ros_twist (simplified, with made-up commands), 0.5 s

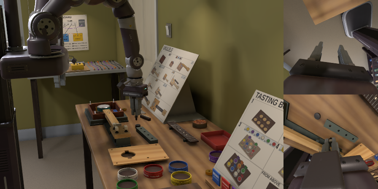R 411 -144 102, 0 0 -100, 70 -72 0, 11. L 128 409 137, 0 0 -100, -54 -84 0, 50. Base. Camera 40 -1588 549, 26 94 -24, 96 -27 -3

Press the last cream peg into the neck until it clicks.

right_twist: {linear: {x: -0.122, y: -0.091, z: 0.012}, angular: {x: 0.01, y: -0.01, z: 1.38}}
right_gripper: {position: 0.000}
left_twist: {linear: {x: 0.000, y: 0.000, z: 0.000}, angular: {x: 0.00, y: 0.00, z: 0.00}}
left_gripper: {position: 0.050}
cmd_vel: {linear: {x: 0.000, y: 0.000}, angular: {z: 0.000}}
